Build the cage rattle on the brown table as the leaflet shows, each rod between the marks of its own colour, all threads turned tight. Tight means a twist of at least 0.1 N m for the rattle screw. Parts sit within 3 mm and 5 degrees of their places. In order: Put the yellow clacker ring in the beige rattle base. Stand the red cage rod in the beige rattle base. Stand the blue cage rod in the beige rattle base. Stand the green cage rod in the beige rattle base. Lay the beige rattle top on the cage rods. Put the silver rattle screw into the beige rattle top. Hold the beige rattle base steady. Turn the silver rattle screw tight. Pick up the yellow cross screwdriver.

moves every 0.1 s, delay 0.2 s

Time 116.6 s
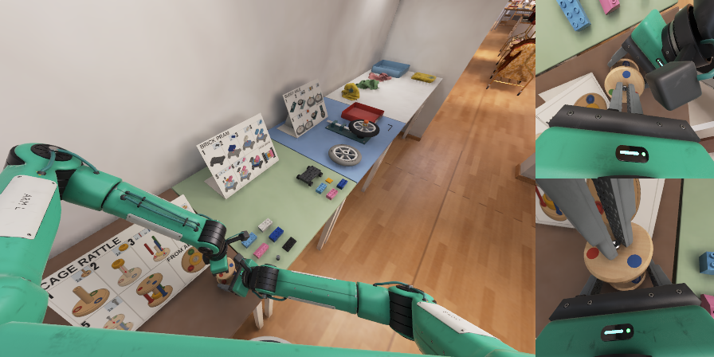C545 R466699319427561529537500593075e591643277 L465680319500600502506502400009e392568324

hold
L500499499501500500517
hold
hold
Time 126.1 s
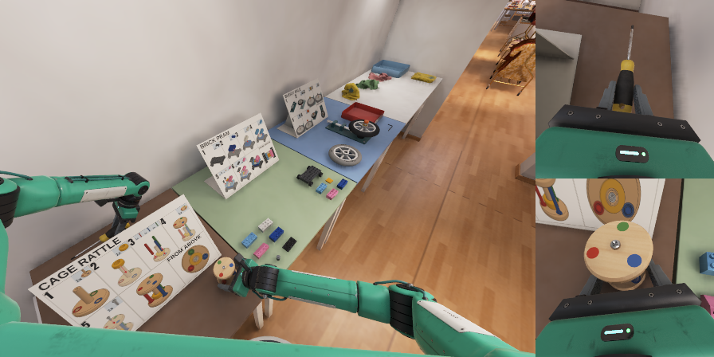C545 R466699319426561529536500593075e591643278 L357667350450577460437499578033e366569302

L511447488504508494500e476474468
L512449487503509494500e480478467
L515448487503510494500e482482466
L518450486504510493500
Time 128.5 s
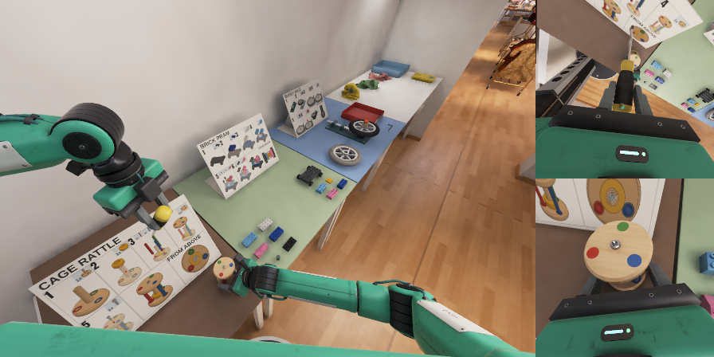C545 R466699319426561529536500593075e591643278 L452597312517598492542500591033e354542283

L534512497494515489500
L528516499493515489500
L522520501493515490500
L516525502492514491500
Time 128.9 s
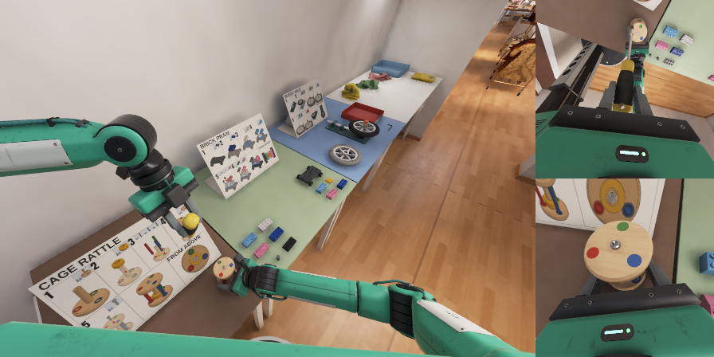C545 R466699319426561529537500593075e591643278 L465603311529593477562500578033e360544294

L510529504492514491500
L505534506492515492500e509523515
L500539507491515492500e512523516
L497544509491514493500e513525516
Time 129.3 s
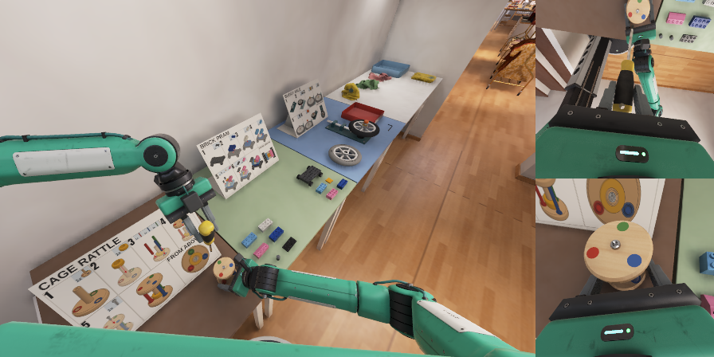C545 R466699319426561529536500593075e591643278 L468615312533586461576500565033e364553301

L495545509492512494500e514526515
L496538507494510496500
L497528505496507498500
L499515502498504499500
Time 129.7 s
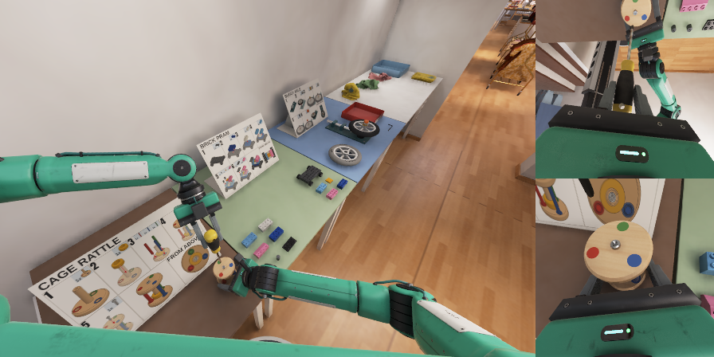C545 R466699319426561529536500593075e591643278 L466636317531576443588500548033e370564306

L501504499
hold
hold
L501501501501499500500
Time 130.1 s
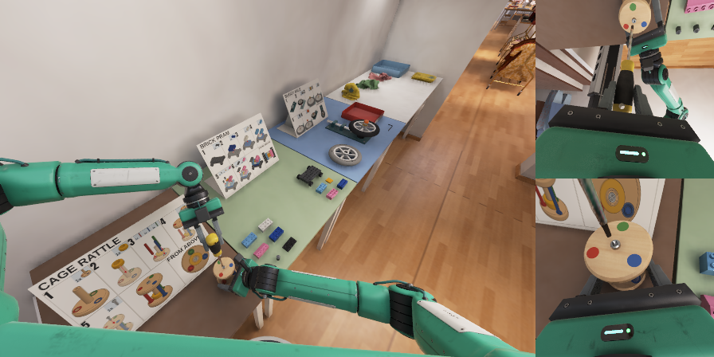C545 R466699319426561529536500593075e591643278 L466638317530575441589500546033e371566308

L501504502
L501506500500499501500
L502506499
L502505499
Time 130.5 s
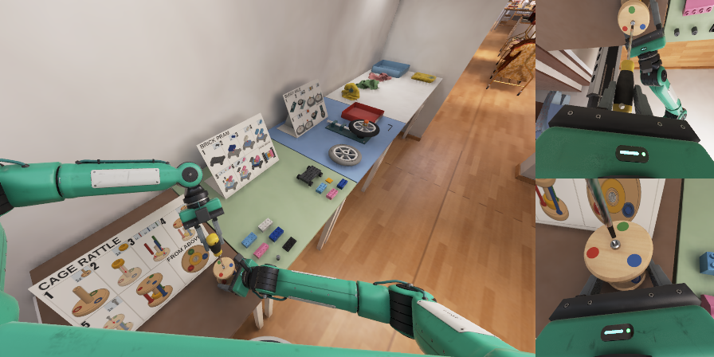C545 R466699319426561529536500593075e591643278 L466641318530576442588501547033e371567308

L501504499
hold
hold
hold
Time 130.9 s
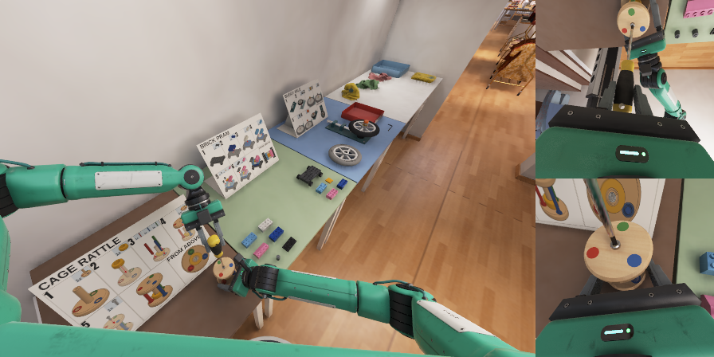C545 R466699319426561529536500593075e591643278 L466642318531575442588500547033e372568308

L500501499501507500500
L500501499501513500500e512498512
L501501499501515501500
L500501499501516501500
L500501499501516500500
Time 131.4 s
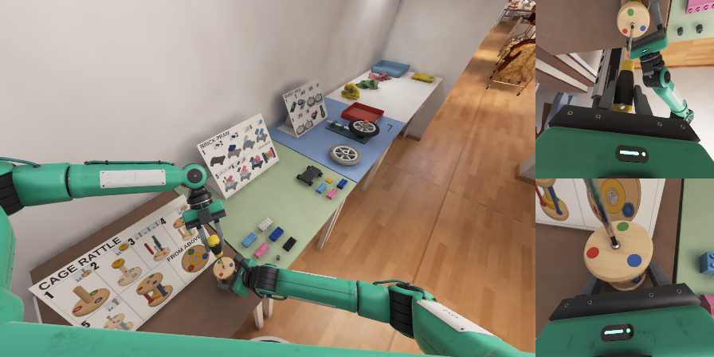C545 R466699319426561529536500593075e591643278 L466642318524575438593500536033e376568312

L500501499501516500500
L500501498501516500500
L500501499501516500500e515497512
L500501499501510500500
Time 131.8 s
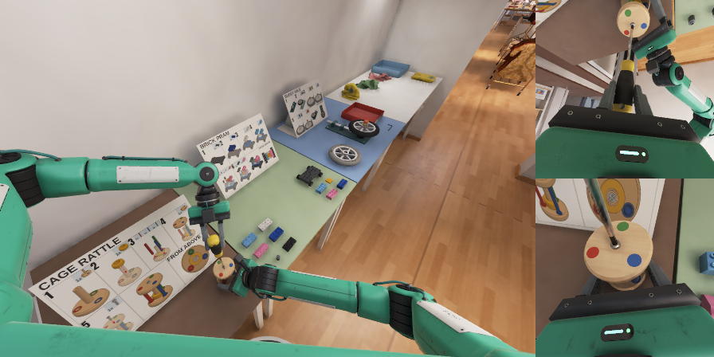C545 R466699319426561529537500593075e591643278 L466642318509575434599501514033e382568317

hold
hold
L500500499501497500500
L501498499501493500500
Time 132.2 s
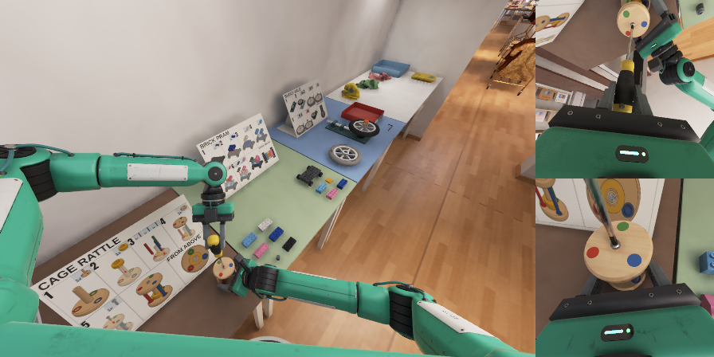C545 R465699319426561529537500593075e591643277 L465642318502575434600501503033e384567319

L501491499501494501500
L501483498501497500500
L501471497503496500500
L502461495505492501500e486479490
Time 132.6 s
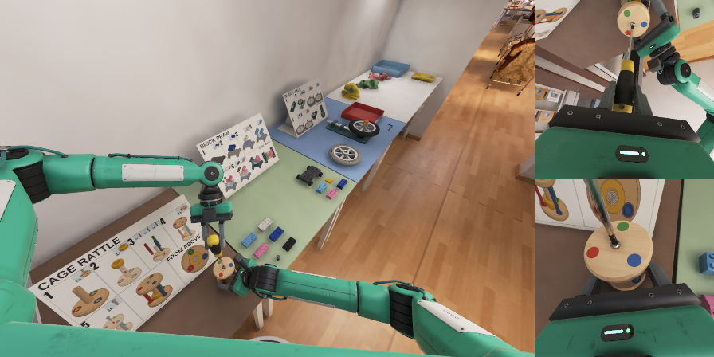C545 R466699319426561529536500593075e591643278 L466639318506576435599501511033e381566317

L502453494507489501500e483472487
R501499499500500500529 L501448494508488502500e482470484
L499448494509486502500e481471480
R502498499 L498450494509485503500
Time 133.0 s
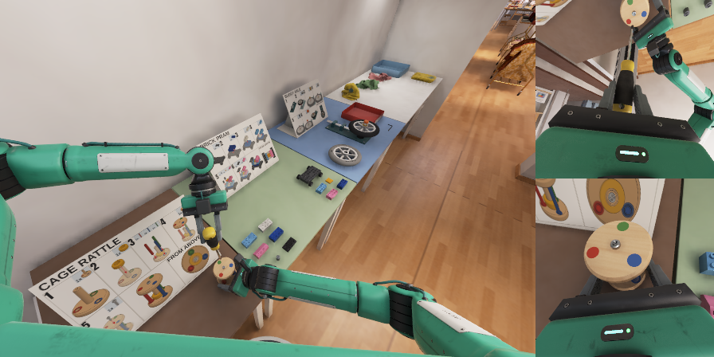C545 R466700319426561529536500593078e591643278 L466620316514582445597500526033e374556311

R509495496 L496456495509484504500
R518492493 L493462497509484504500
R525487489 L489470498509484505500
R528481488 L485476499509484506500
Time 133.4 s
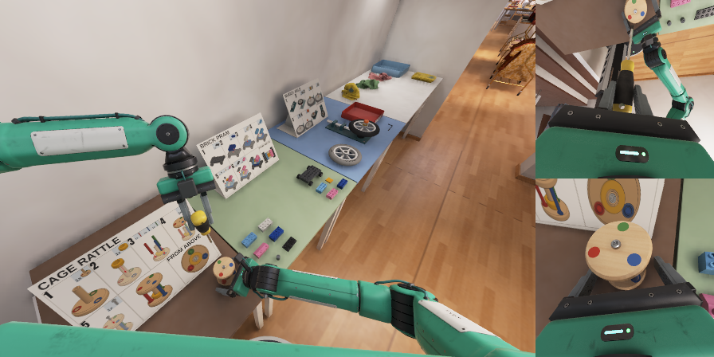C545 R468698318426561529536500593104e595642277 L464602315521589460589500545033e365545300

R531477487 L480481500508485506500e484490475
R533476487500500500506 L476486502508485506500e484493474
R529482489 L472492504508484507500e485498474
R523492491 L469497505507484508500
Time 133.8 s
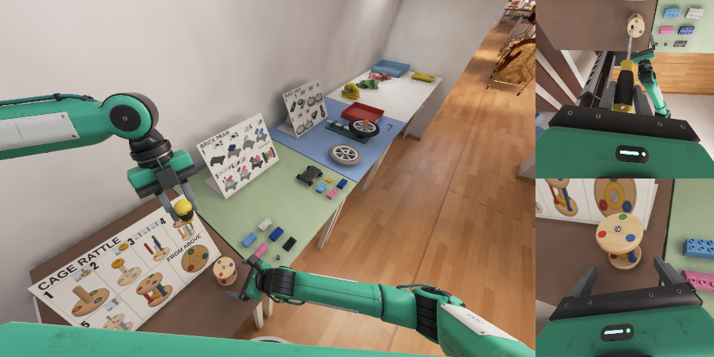C545 R482688312427562529537500593105e609638273 L455592316521595479574499567033e358541289

R515504494 L465501506507485508500
R508510496 L462504508506484509500
R503508498 L459508509506484509500
L456511511506484510500
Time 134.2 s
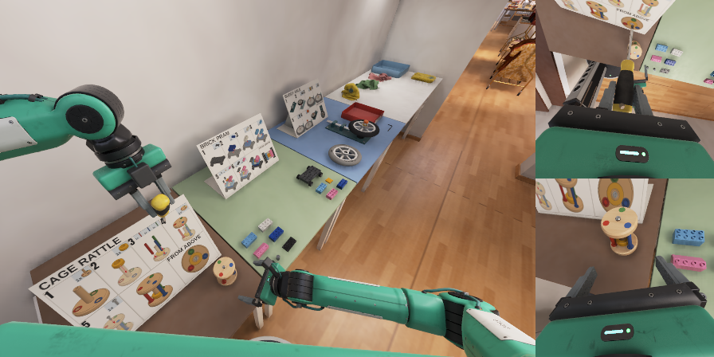C545 R489688310426561528536500593110e616636271 L439592319513599493556498583033e351544277

R501500499 L454514511505484510500
L453516512504484510500
L452520514504484511500
L451522515503484511500
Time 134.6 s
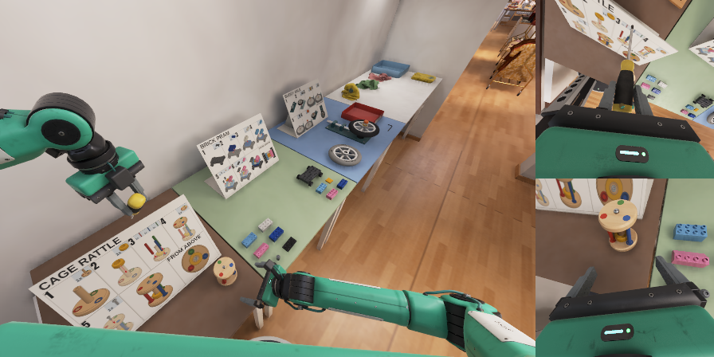C545 R490689310426561528536500593110e616636270 L419598324500600502535498594033e346551266

L452523515502484511500
L453525515502485511500
L455527515501485511500e501502499
L456529515501484511500e501499503
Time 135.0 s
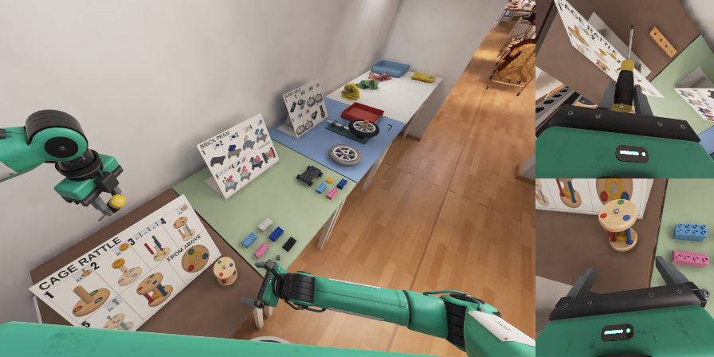C545 R490689310426561528536500593110e616636270 L398609331483599504512498599033e344555260

L458531516500484511500
L460533516499485511500
L463535516499485511500
L466537516498484511500
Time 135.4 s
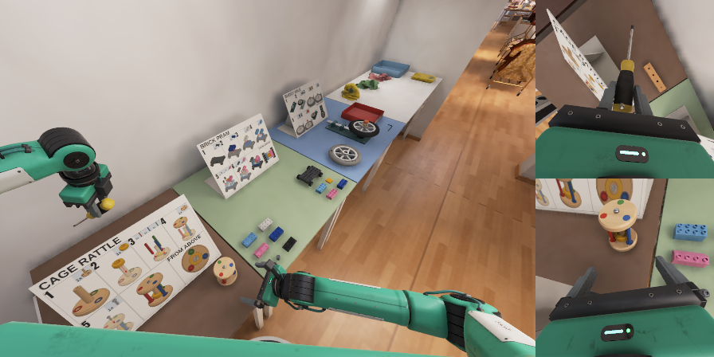C545 R490689310426561528536500593110e616636270 L381621337470595498491499600033e345555263

L469540515497484511500
L473542514497485511500
L478545513497485510500
L481547512496485509500e522511546
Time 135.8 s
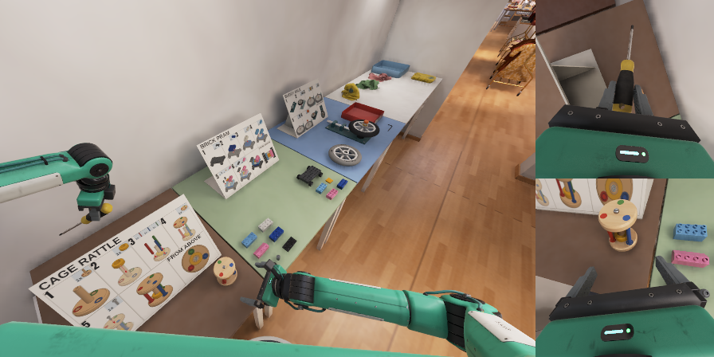C545 R490689310426562528536500593110e616636270 L365640345456588484465499594033e349557276

L485549511495486509500e526515546
L488549510495486509500e529524545
L491551508495487508500e533531544
L493551507495488506500
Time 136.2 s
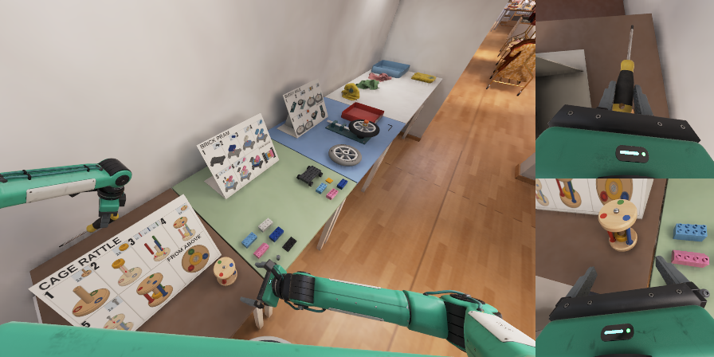C545 R490689309426561528536500593110e616636270 L357661350450580468445499583033e360564294

L495549506496489505500
L497547504496490505500
L498540503497492504500
L499532502498494503500
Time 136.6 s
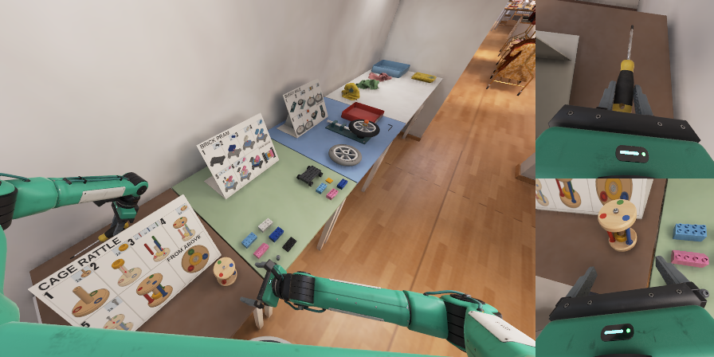C545 R490689309426562528536500593110e616636270 L354683353450573453431499572033e375581308

L500523500499497502500
L502516499
L501510499
L501507499
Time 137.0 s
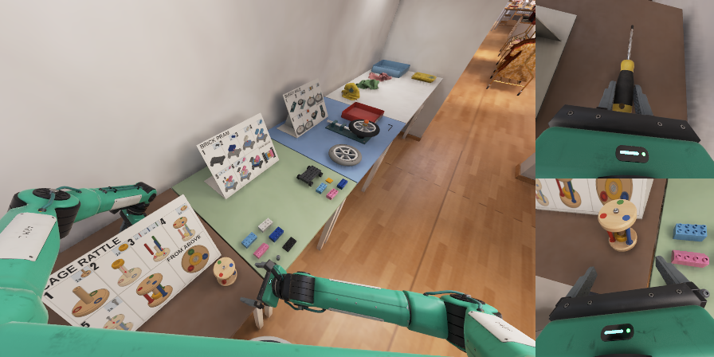C545 R490689309426561528536500593110e616636270 L353694354451570449427499568033e385593312

L501504499
L502502499
L501500499
hold
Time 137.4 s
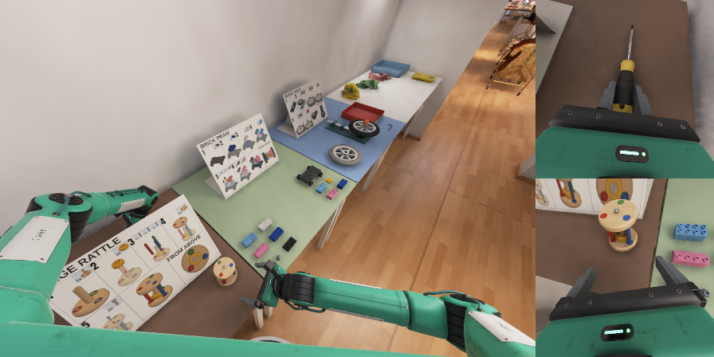C545 R490689309426561528536501593110e616636270 L353697354451571449427499568033e387596312

hold
L501498498500500500519
hold
L501498499
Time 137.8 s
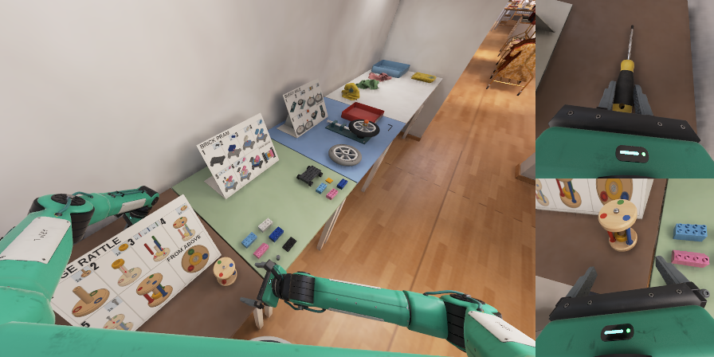C545 R490689309426561528536500593110e616636270 L353698354451571449427499568039e387596312

hold
L501497499
L501487498e495490502
L502476497e487478501
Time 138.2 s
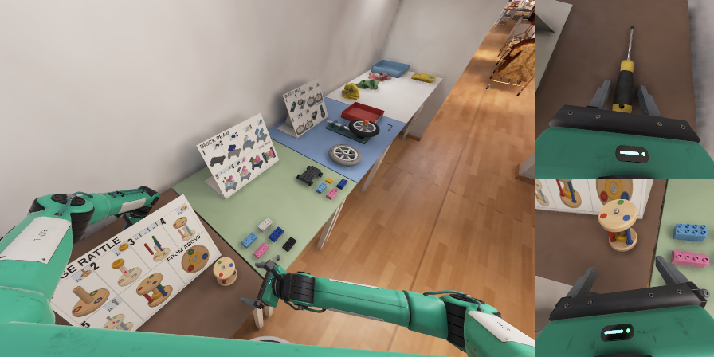C545 R490689309426561528536501593110e616636270 L353697354451571449427499568052e387596312

L506468493
L511467485
L516465476
L520467471499500500528
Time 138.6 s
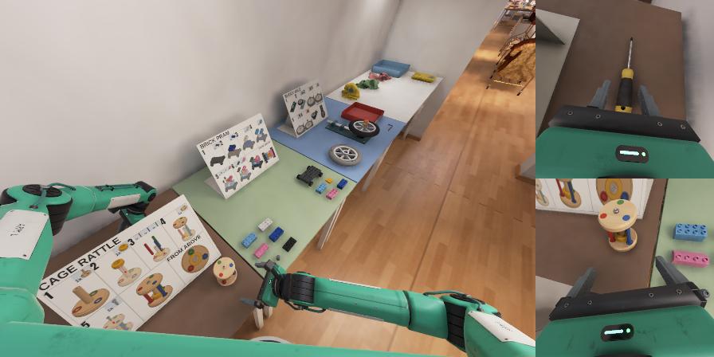C545 R490689309426561528536500593110e616636270 L356684350451571449427499569052e377584309

L519473473
L515481479
L509489488e495492496
Le501497502
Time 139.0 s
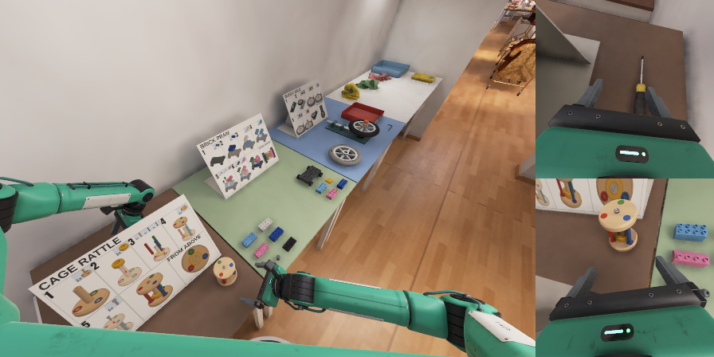C545 R490689309426561528536500593110e616636270 L363675341451571449427499569080e367574302

hold
hold
hold
hold
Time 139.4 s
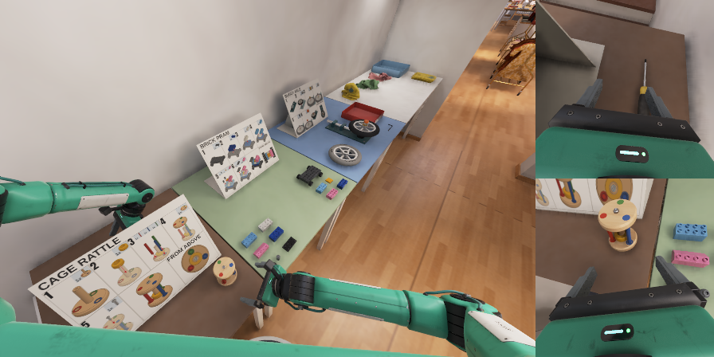C545 R490689309426561528536501593110e616636270 L363674339451570449427499569080e367572302

hold
hold
hold
hold
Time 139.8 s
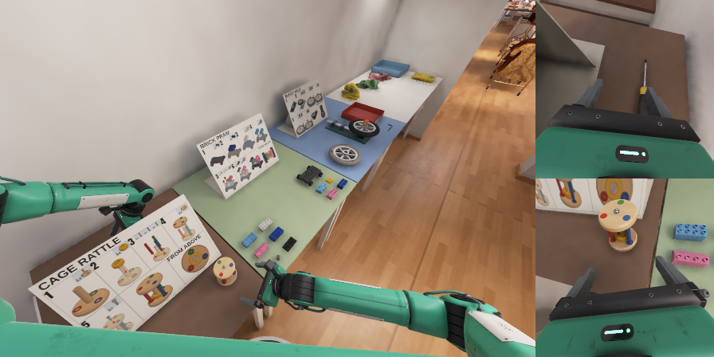C545 R490689309426561528536500593110e616636270 L363674339451570448427499568080e367573302

hold
hold
hold
hold
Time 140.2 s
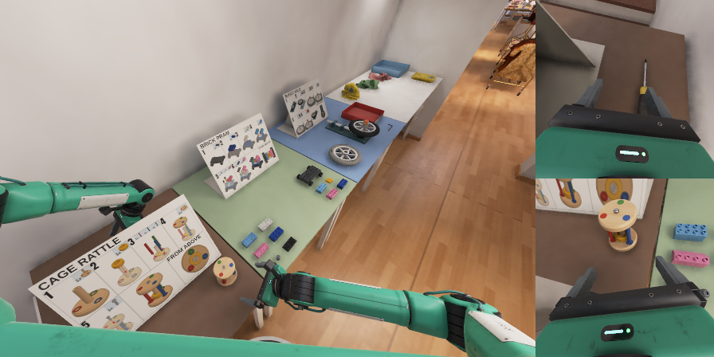C545 R490689309426561528536501593110e616636270 L363674339451570448427499568080e367573302

done
